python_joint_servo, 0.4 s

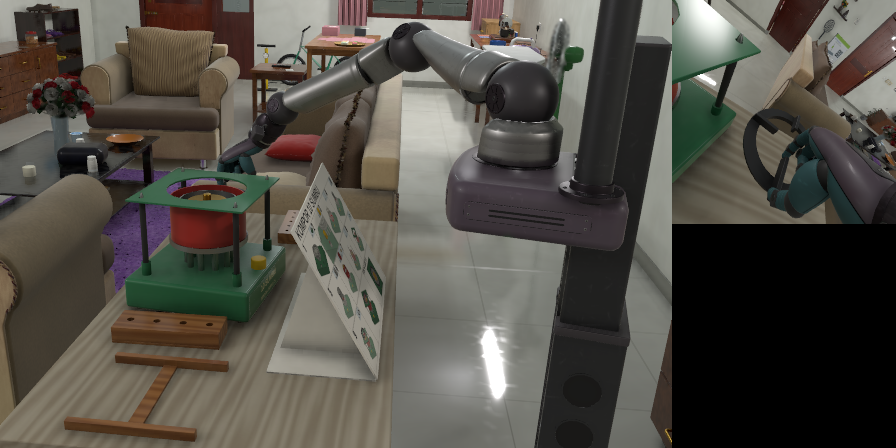R joints 47 83 45 49 -32 28 -30, 719 -282 145, 0 -1 -100, 99 10 0, 29, tips 15 17 124, 15 77 126, 6 45 63, -10 42 56, -22 41 51. Torso joints 858. Base. Camera -3 1185 666, 28 -89 -35, -95 -31 3
arm.servo_j([0.815, 1.453, 0.782, 0.859, -0.563, 0.489, -0.529])
arm.gripper.move(0.029)
arm.move_thumb(0.015, 0.017, 0.124)
arm.move_index(0.015, 0.077, 0.126)
arm.move_middle(0.006, 0.045, 0.063)
arm.move_ring(-0.010, 0.042, 0.056)
arm.move_little(-0.022, 0.041, 0.051)
torso.move(0.858)
base.move(0.000, 0.000, 0.000)

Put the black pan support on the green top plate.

arm.servo_j([0.743, 1.129, 0.640, 1.057, -0.554, 0.481, -0.128])
arm.gripper.move(0.014)
arm.move_thumb(0.017, 0.048, 0.116)
arm.move_index(0.019, 0.044, 0.116)
arm.move_ring(-0.011, 0.042, 0.057)
arm.move_little(-0.021, 0.041, 0.052)
